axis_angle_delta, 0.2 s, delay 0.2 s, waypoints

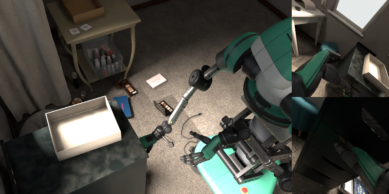R 533 -286 64, 30 0 -95, 95 -1 30, 47, tips 69 88 87, 34 144 96, 6 155 100, -23 147 94, -49 122 84. L 480 -2 560, 50 -72 -48, -75 -64 19, 96, tips 15 12 123, 21 -106 124, 4 -106 125, -13 -107 122, -28 -104 102. Camera 940 447 1641, -31 -54 -78, -88 47 2

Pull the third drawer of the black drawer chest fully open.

right position: 0.8 0.0 -0.4; rotation: -0.05 0.99 -0.10 4.2; gripper: 4.7; thumb: 0.0 0.0 0.0; index: 0.0 0.3 -0.5; middle: 0.0 0.2 -0.2; ring: 0.1 0.1 -0.2; little: 0.0 0.1 -0.2
left position: 0.0 0.1 0.0
